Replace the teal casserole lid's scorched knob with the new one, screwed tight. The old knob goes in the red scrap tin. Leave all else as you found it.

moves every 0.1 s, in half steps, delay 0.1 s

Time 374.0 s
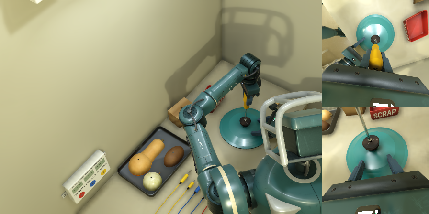C552 R562881510434566537548499588064e657860447 L551841514500600500468500595027e496797464

L501508504500388500500
L500508503501390499500
L500508503501390499500
L500508503501390499500
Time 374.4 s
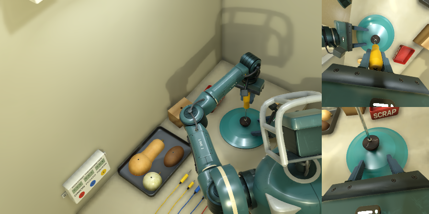C552 R562881510434566537548500588064e657860447 L551841515499600500410499543027e497798465

L500508503501390499500
L500508503501390499500e500518500
L500508503501390499500
L500508503501390499500
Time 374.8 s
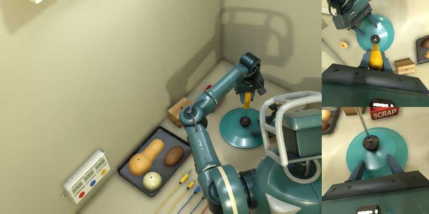C552 R562881510434566537548499588064e657860447 L551841515499600500406499467027e497799465

L499508501501390499500
L499508501501390499500
L499508501501390499500
L499508501501388499500
